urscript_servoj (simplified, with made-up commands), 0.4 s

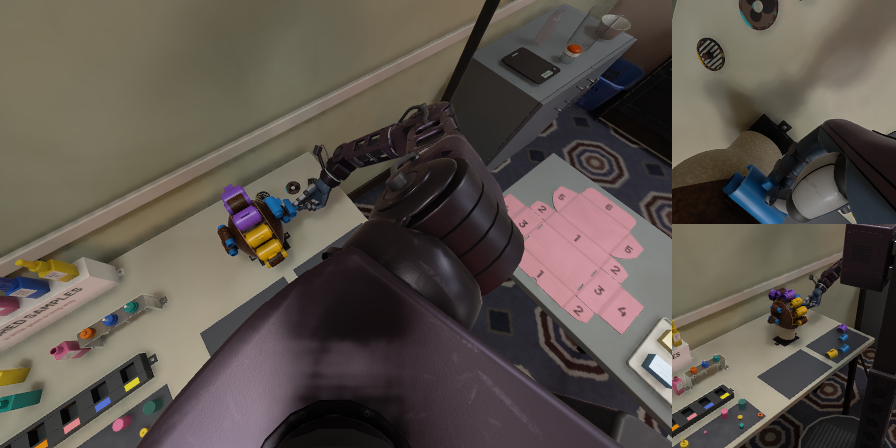R joints 29 61 -74 71 149 -45 60, 395 -242 915, 26 97 -2, -1 -2 -100, 0, tips 12 31 104, 19 44 105, 6 44 105, -9 36 47, -18 36 43. Torso joints 852. Base. Head -51 66. Camera 88 -50 1550, 26 -31 -91, -78 -63 0
servoj([0.4982, 1.0584, -1.2986, 1.2364, 2.5991, -0.7892, 1.0472])
rq_move(254)
set_thumb([0.012, 0.031, 0.104])
set_index([0.019, 0.044, 0.105])
set_middle([0.006, 0.044, 0.105])
set_ring([-0.009, 0.036, 0.047])
set_little([-0.018, 0.036, 0.043])
set_torso([0.852])
set_base([0.000, 0.000, 0.0000])
set_head([-0.8912, 1.1517])

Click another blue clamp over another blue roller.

servoj([0.5342, 1.0400, -1.3188, 1.2332, 2.5345, -0.8040, 1.0907])
rq_move(255)
set_thumb([0.014, 0.051, 0.096])
set_index([0.017, 0.034, 0.101])
set_middle([0.005, 0.036, 0.101])
set_little([-0.018, 0.035, 0.044])
set_base([0.000, 0.000, 0.0001])
set_head([-0.8883, 1.1498])
